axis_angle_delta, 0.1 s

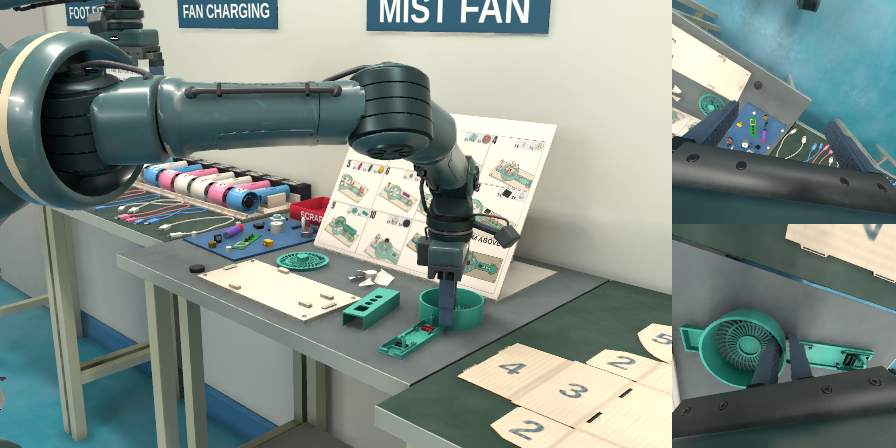R 468 -492 26, 1 0 -100, -98 -18 -1, 14. L 473 87 311, 0 0 -100, 0 100 0, 110. Base. Camera -514 -789 452, 86 42 -27, 44 -90 0

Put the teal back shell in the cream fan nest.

right position: 0.0 0.0 0.0; gripper: 0.0
